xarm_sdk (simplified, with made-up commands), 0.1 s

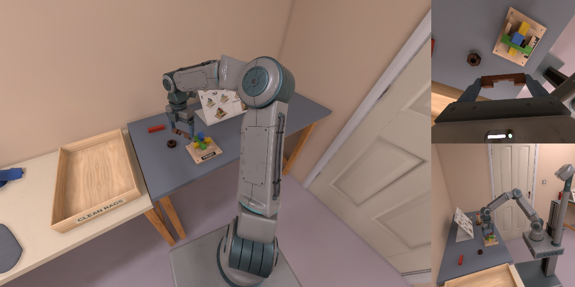R 560 47 163, -4 5 -100, -79 -61 0, 95. Base. Camera -2 119 636, 65 -27 -71, -39 -92 0
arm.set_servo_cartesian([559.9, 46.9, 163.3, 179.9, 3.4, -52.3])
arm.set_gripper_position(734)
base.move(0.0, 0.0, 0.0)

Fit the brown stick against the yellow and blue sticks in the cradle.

arm.set_servo_cartesian([565.9, 8.7, 163.9, 180.2, -12.8, -61.9])
arm.set_gripper_position(656)
